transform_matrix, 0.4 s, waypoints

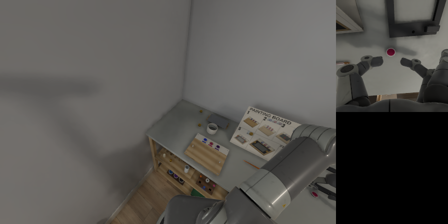R 295 -636 48, -2 -2 -100, -61 -79 3, 42, tips 0 -34 157, 30 124 157, 0 31 160, -30 123 158. Base. Camera 22 167 808, 73 9 -68, 12 -99 0
matrix: 0.789 -0.614 -0.021 0.295 -0.614 -0.789 -0.023 -0.636 -0.002 0.030 -1.000 0.048; gripper: 0.042; thumb: 0.000 -0.034 0.157; index: 0.030 0.124 0.157; middle: 0.000 0.031 0.160; ring: -0.030 0.123 0.158
base: 0.000 0.000 0.000

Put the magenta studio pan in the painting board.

matrix: 0.789 -0.613 -0.028 0.298 -0.614 -0.789 -0.032 -0.638 -0.002 0.043 -0.999 0.006; index: 0.030 0.123 0.158; ring: -0.030 0.125 0.157
